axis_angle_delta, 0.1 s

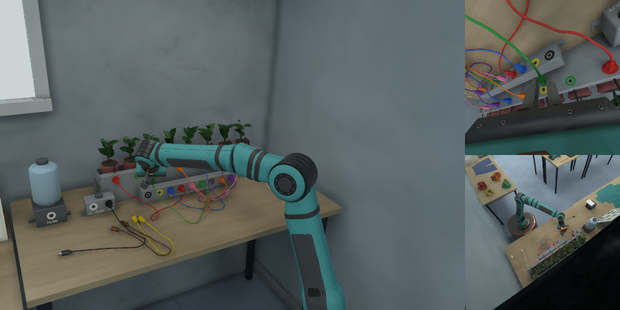R 874 167 137, 52 -36 -78, 56 83 -1, 16. Camera -440 917 910, 68 -61 -40, -65 -76 5

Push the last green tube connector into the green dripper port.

position: 5.1 1.7 -0.9; rotation: 0.02 -0.04 1.00 22.5; gripper: 0.0
